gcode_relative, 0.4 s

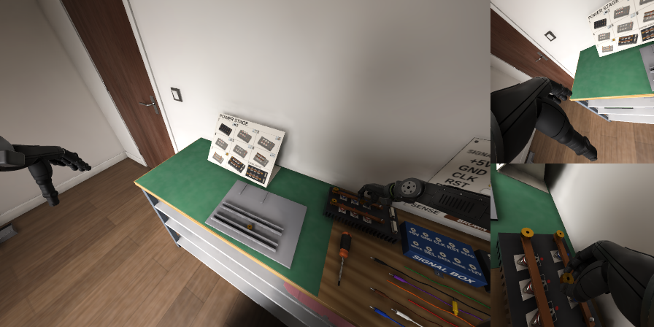R 484 -553 104, 0 3 -100, 100 4 0, 12, tips 13 26 104, 20 52 106, 5 50 105, -9 36 47, -18 35 43. L 425 331 404, 0 0 -100, -100 0 0, 81, tips 13 10 103, 18 -89 104, 3 -90 105, -11 -90 102, -24 -88 86. Base. Camera 137 -12 664, 75 -10 -65, -13 -99 0

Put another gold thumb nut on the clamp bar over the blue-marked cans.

T1 G91 G1 X-8.1 Y-59.7 Z-6.9 A0.4 B-0.3 C-4.9 S0.6
T2 G91 G1 X0.0 Y-0.4 Z0.1
